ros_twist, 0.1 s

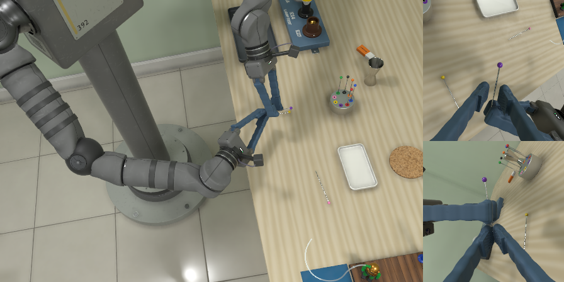R 558 135 89, -13 99 -9, 55 -1 -83, 0. L 584 157 111, 49 -23 -84, 23 -90 38, 16. Camera 1006 -392 1129, -41 31 -86, 74 66 -12

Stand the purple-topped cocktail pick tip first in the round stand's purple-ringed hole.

right_twist: {linear: {x: 0.000, y: 0.000, z: 0.000}, angular: {x: 0.00, y: 0.00, z: 0.00}}
right_gripper: {position: 0.000}
left_twist: {linear: {x: 0.000, y: 0.000, z: 0.000}, angular: {x: 0.00, y: 0.00, z: 0.00}}
left_gripper: {position: 0.000}
